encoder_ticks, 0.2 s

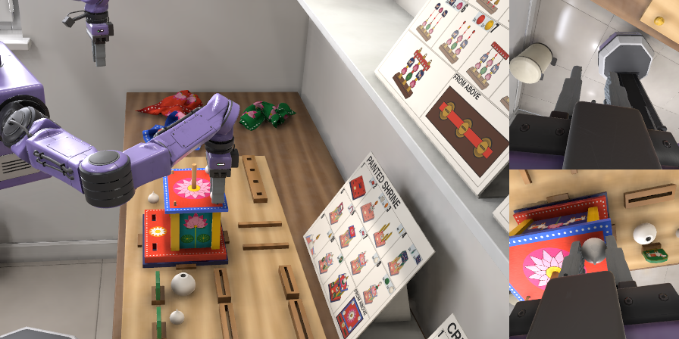R joints 134 83 51 110 -47 -113 88, 437 -415 199, 0 0 -100, -42 -91 0, 30. L joints 155 59 40 114 -27 -107 65, 432 287 299, 0 0 -100, -17 -99 0, 32. Torso joints 769. Base. Camera -253 -1517 1012, 51 70 -50, 83 -56 6
3573,2997,2624,3304,1515,757,3046,30,3810,2722,2503,3346,1746,832,2785,32,769,0,0,2048

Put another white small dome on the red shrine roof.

3563,2999,2618,3307,1497,777,3036,1,3810,2722,2503,3347,1746,832,2785,32,769,0,0,2048
